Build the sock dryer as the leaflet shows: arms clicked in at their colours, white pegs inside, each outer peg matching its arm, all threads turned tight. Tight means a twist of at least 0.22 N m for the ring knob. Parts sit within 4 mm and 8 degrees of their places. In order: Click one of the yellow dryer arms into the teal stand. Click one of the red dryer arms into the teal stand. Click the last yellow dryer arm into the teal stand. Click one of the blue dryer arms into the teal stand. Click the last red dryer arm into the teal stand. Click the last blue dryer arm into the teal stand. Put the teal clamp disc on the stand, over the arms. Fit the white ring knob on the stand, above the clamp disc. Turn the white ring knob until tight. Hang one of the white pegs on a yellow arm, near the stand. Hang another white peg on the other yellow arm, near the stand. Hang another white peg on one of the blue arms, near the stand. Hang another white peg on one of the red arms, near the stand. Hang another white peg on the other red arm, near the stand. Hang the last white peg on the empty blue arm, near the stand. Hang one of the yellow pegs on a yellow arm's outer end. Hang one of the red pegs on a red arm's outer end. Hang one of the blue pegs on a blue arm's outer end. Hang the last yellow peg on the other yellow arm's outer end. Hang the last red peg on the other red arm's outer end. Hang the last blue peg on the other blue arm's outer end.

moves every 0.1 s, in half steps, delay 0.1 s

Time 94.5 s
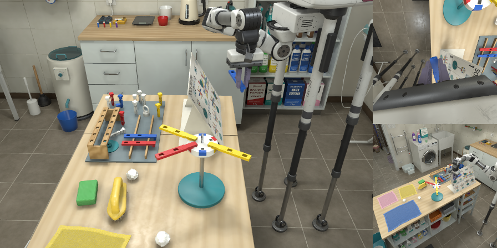C535 R548636504500600500401500483017e531604590

B510540480
B510537481
B509535482
B508533483
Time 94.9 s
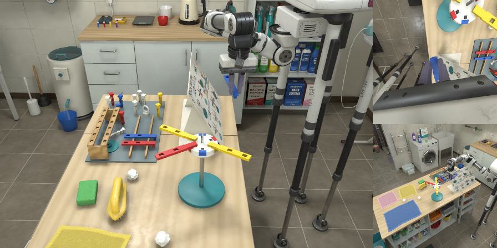C535 R541637494500600500401500489017e529604581

B507529485
B506526487
B505522489
B504518491
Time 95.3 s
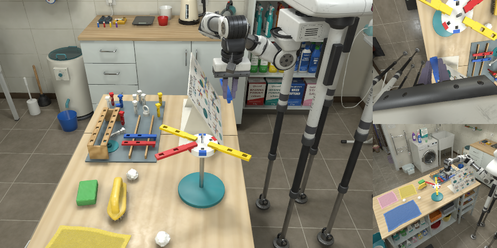C535 R535637487500600500400500493017e527604574

B503513493
B502509495
B501505497
B502504498
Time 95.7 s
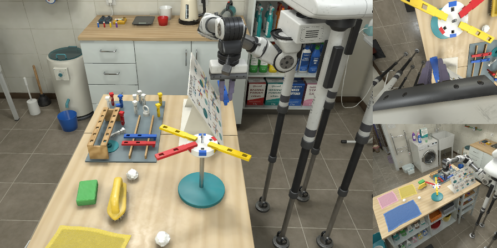C535 R533637484500600500400500495017e526604570

B507510494
B514520489
B520528484
B522531482
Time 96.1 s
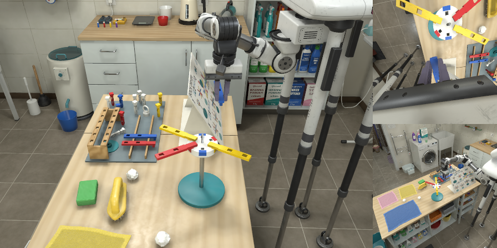C535 R527636481500600500400500497017e523604568

B521531482
B518526485
B512518489
B505508495
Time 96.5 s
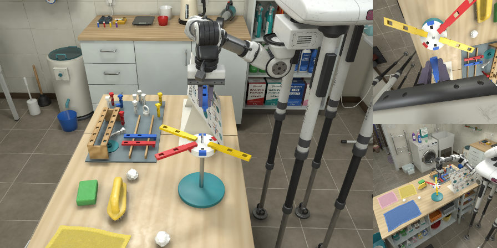C535 R514637474500600500400500502017e514604562

hold
hold
hold
hold
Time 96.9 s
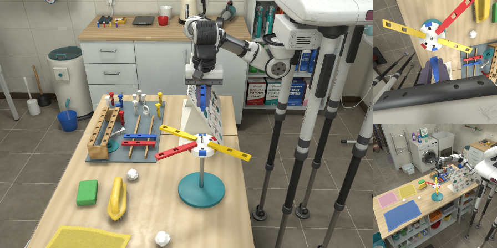C535 R514636474500600500400500503017e513604561

hold
hold
R500508500
R500522498
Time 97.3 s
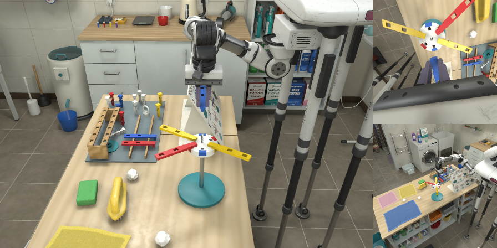C535 R514637474500600500400500503017e513604561

R500546496
R500564496
R499574494
R499572494
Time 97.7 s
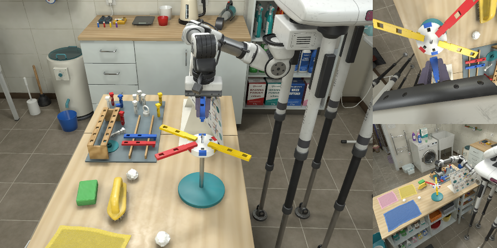C535 R514648473500600500400500503017e511608561

R502556496
R502534498
R500514500
hold
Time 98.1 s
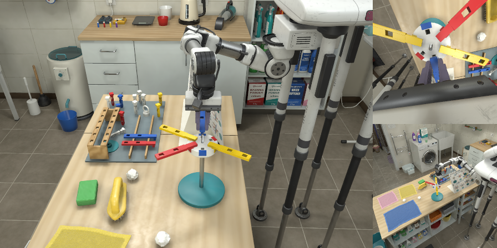C535 R514658473500600500400500503017e509613562

R500500500
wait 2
R502506500500498500500
R502512500
R502518500
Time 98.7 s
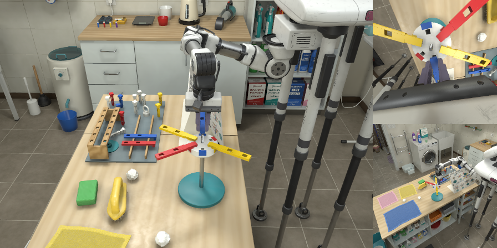C535 R514659473500600500400500502017e509613562

R500520500
R500520500
R500520500
R500520500
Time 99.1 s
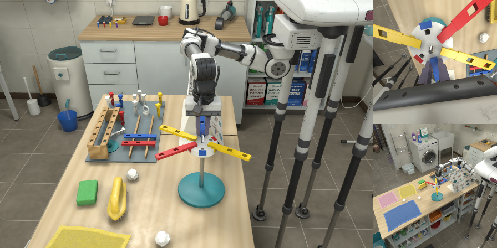C535 R514663473500600500400500502017e508615562

R500518500
R500524500
R500528500
R500520500
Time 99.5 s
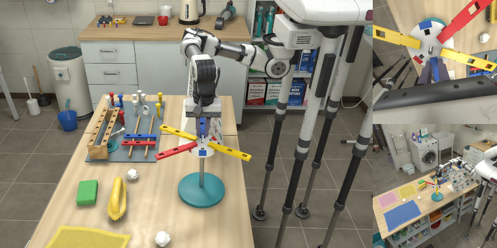C535 R514664473499600499400499502017e508616562

R500512500
R500504500
R502496500
hold
R502494500
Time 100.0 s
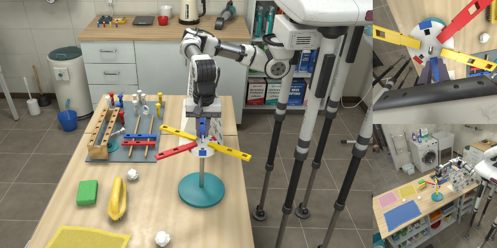C535 R514664473499600500400499502017e508616562

hold
hold
R502494500500500498510
R502494500500500498506
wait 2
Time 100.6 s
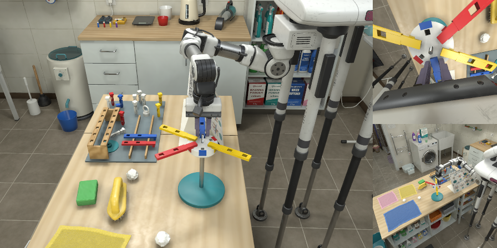C535 R514663472500600499400500502027e508616563

R498498500
R498490500
R500474500
R502454500
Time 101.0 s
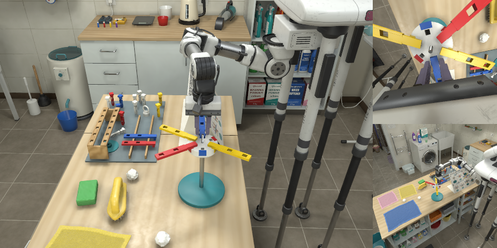C535 R514662472500600500400500502023e508615562

R502444500
R500440502
R500450500
R500466500
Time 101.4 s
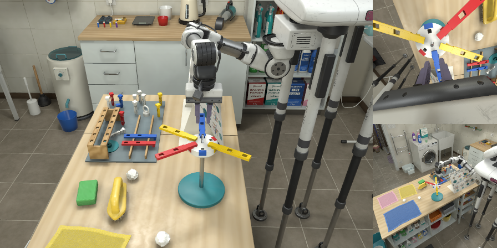C535 R514649473500600500400500502023e510610562

R500482500
hold
hold
hold
R500500500 B498497502
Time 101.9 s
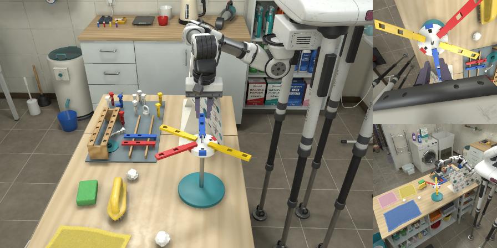C535 R514646473500600500400500502023e511608561

B492490507
B485480513
B479472518
B477469520
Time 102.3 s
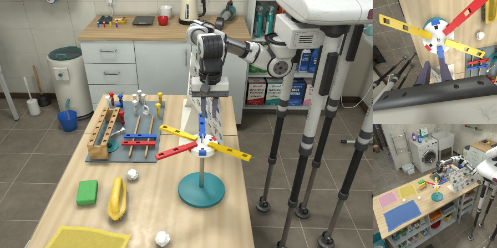C535 R521646474500600500400500499023e515608562

B478470519
B481475516
B487483511
hold
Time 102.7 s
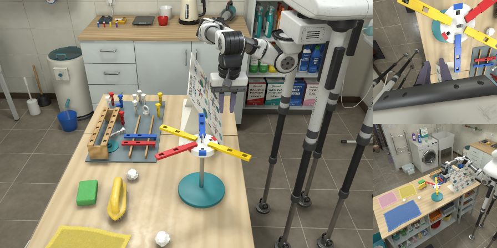C535 R535646481500600500400500494023e524608568

B500497502
B500495503
B498489506
B496484508
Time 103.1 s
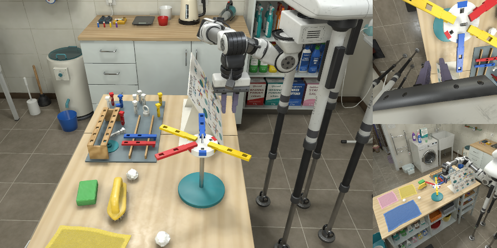C535 R536646481500600500400500493023e525608569

B495480511
B494476513
B494472515
B493469516
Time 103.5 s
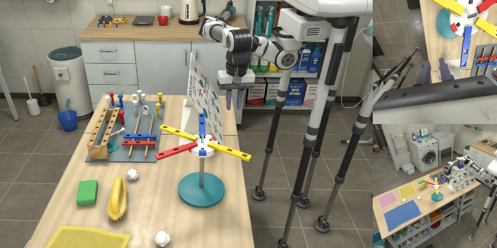C535 R541646486500600500401500490023e527608573

B493466518
B492463519
B492461520
B491460521
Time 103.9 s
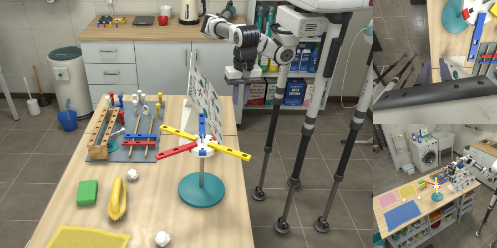C535 R548646495500600500401500484023e529608581

B491458523
B491457523
B491456523
B490456523
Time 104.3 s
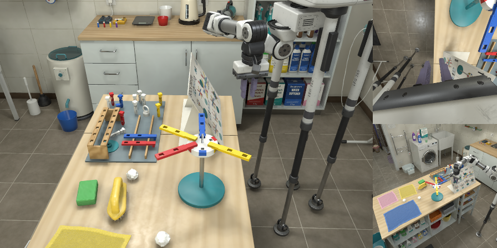C535 R556646506500600500403500477023e531608590

B490456523
B491458523
B492459522
B492461521
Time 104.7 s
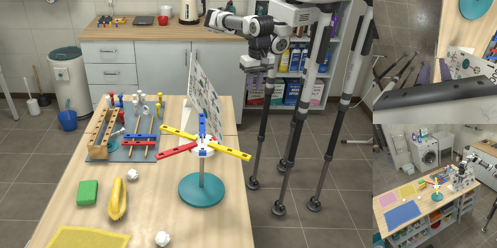C535 R564646518500600500404500471023e533608600

B492463520
B492465518
B493468517
B494472515
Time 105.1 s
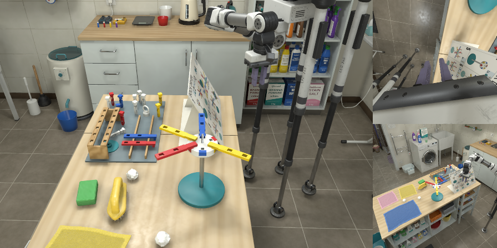C535 R569646529500600500406500465023e534608609

B494475513
B495479511
B496483509
B497488507
